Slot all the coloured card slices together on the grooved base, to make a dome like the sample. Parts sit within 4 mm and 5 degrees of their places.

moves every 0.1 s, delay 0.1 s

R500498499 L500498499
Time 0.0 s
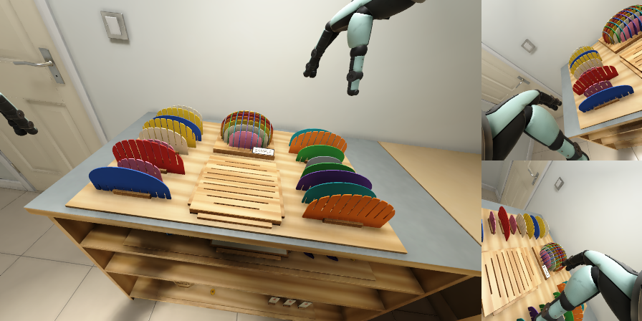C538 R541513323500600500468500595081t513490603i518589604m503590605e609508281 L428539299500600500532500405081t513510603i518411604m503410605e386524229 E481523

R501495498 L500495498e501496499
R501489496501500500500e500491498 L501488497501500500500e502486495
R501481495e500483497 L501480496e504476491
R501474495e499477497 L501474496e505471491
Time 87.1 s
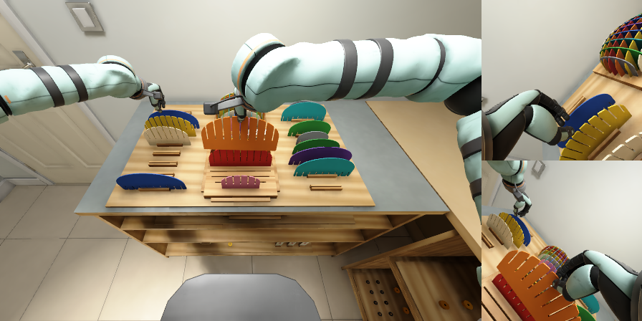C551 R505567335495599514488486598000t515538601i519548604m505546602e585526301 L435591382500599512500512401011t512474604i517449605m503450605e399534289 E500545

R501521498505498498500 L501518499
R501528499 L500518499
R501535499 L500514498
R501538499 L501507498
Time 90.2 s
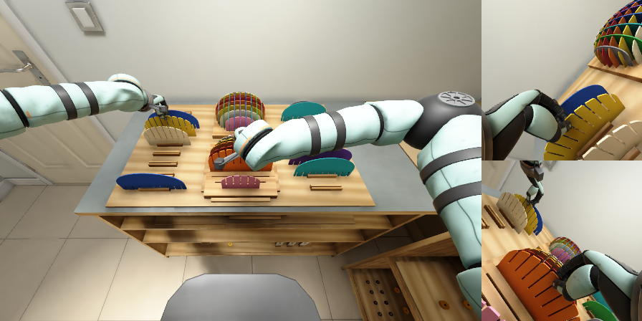C551 R505595335497598520485480597000t515538601i519548604m505546602e584545304 L435601382500599512500512401000t514464602i518455602m505455601e400539291 E500545

R500500498
R499500498
hold
R502501499500500501500
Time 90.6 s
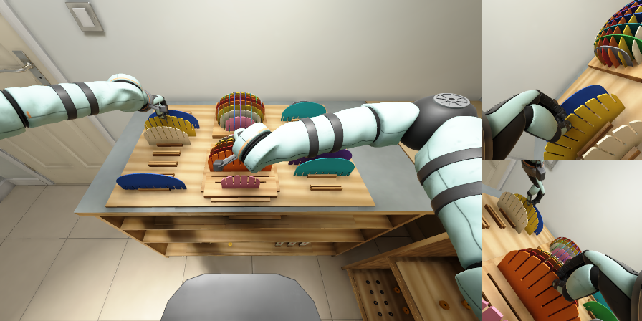C551 R504596335497598520484479597000t515538601i519548604m505546602e584546304 L435601382500599512500512401000t514464602i518455602m505455601e400539291 E500545

R503502499500500502500
R503503499500500502500
R503503498
R502501498500500501500
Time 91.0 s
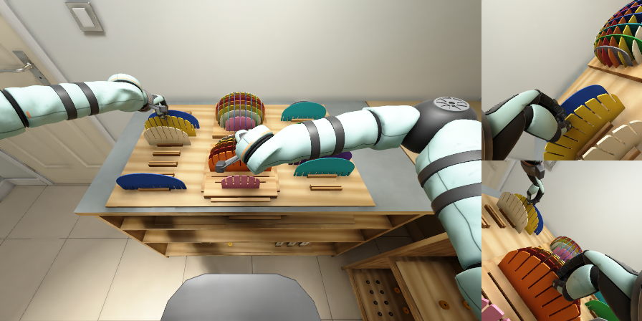C551 R505598335495598520485479597000t515538601i519548604m505546602e585547304 L435601382500599512500512401000t514464602i518455602m505455601e400539291 E500545

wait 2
R501498499
Rt498499499i500504500m500504500
Rt498495499
Rt499496499i499504500m501504500
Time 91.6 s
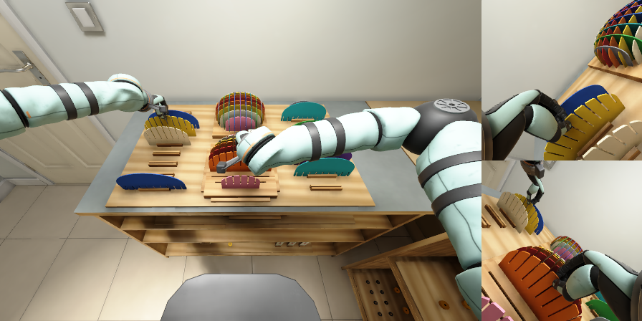C551 R505598335495598520485479597000t515538601i519549604m505547602e586548304 L435601382500599512500512401000t514464602i518455602m505455601e400539291 E500545

Rt500495500i500504500m501503500
Rt499494502i500501500m500500501
Rt498496502i500498500m499497501
Ri499496500
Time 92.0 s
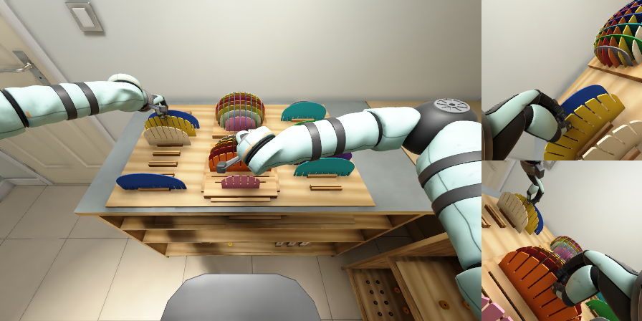C551 R505598335495598520485479597008t514532601i519553604m505551603e586548304 L435601382500599512500512401000t514464602i518455602m505455601e400539291 E500545

Rt499498502i499496500m499498501
Rt499497502
Ri500499501m499501502
hold
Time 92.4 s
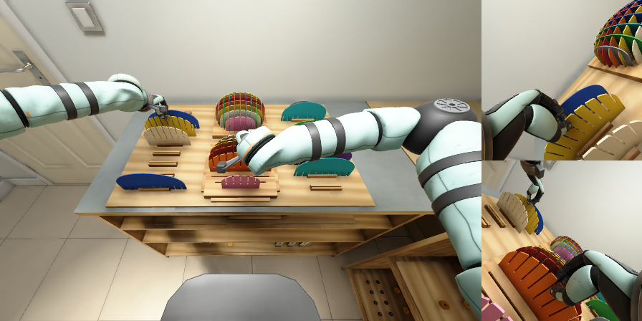C551 R505598335495598520485479597008t512528604i518549604m504548604e586548304 L435601382500599512500512401000t514464602i518455602m505455601e400539291 E500545

Ri500501501
hold
hold
hold
hold
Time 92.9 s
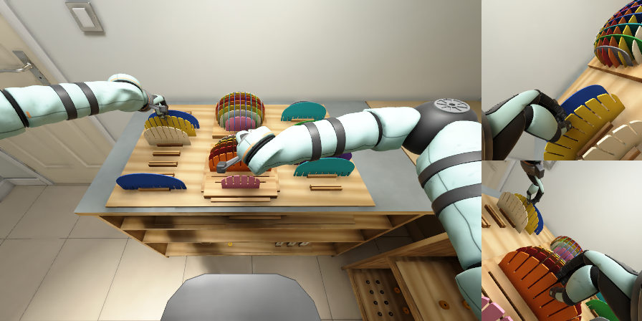C551 R505598334495598520485479597011t512527604i518550605m503550606e586548304 L435601382500599512500512401000t514464602i518455602m505455601e400539291 E500545

R500498498
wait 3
R501490499 L501489498
R502480499 L501478498
R506470501 L501466499
